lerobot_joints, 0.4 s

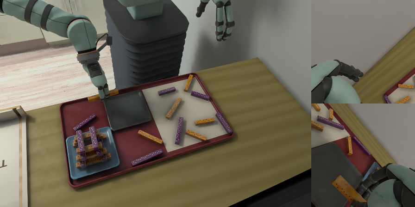R joints 35 97 -49 139 57 -64 94, 384 -317 927, 0 0 -100, 100 -2 0, 10, tips 13 28 104, 18 50 105, 3 51 105. L joints 119 34 -75 91 114 -107 117, 489 -50 1186, 0 0 -100, -100 0 0, 81, tips 13 10 103, 18 -89 104, 3 -89 105. Torso joints 260. Camera 858 -378 1497, -53 28 -80, 42 91 5
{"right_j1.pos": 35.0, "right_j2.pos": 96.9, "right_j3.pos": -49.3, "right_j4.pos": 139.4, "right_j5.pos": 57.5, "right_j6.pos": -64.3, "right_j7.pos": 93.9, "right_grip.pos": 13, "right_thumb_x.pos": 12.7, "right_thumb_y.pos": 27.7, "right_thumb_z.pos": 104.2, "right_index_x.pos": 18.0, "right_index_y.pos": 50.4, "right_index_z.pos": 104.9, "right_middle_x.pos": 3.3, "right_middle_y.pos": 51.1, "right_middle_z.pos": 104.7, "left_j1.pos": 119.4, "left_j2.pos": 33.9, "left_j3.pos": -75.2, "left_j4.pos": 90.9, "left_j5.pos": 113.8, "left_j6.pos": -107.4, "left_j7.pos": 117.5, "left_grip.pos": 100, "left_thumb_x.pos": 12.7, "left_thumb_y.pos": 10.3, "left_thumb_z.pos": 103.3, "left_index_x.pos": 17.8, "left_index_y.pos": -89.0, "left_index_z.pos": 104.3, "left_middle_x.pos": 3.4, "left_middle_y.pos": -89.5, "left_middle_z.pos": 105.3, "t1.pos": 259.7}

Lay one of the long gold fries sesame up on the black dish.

{"right_j1.pos": 45.4, "right_j2.pos": 78.7, "right_j3.pos": -54.7, "right_j4.pos": 137.3, "right_j5.pos": 68.4, "right_j6.pos": -102.9, "right_j7.pos": 128.1, "right_grip.pos": 0, "right_thumb_x.pos": 13.8, "right_thumb_y.pos": 32.8, "right_thumb_z.pos": 102.4, "right_index_x.pos": 17.7, "right_index_y.pos": 46.9, "right_index_z.pos": 103.6, "right_middle_x.pos": 3.4, "right_middle_y.pos": 49.1, "right_middle_z.pos": 104.0, "left_j1.pos": 119.5, "left_j2.pos": 34.0, "left_j3.pos": -75.2, "left_j4.pos": 91.0, "left_j5.pos": 113.9, "left_j6.pos": -107.4, "left_j7.pos": 117.5, "left_grip.pos": 100, "left_thumb_x.pos": 12.7, "left_thumb_y.pos": 10.3, "left_thumb_z.pos": 103.3, "left_index_x.pos": 17.8, "left_index_y.pos": -89.0, "left_index_z.pos": 104.3, "left_middle_x.pos": 3.4, "left_middle_y.pos": -89.5, "left_middle_z.pos": 105.3, "t1.pos": 259.4}
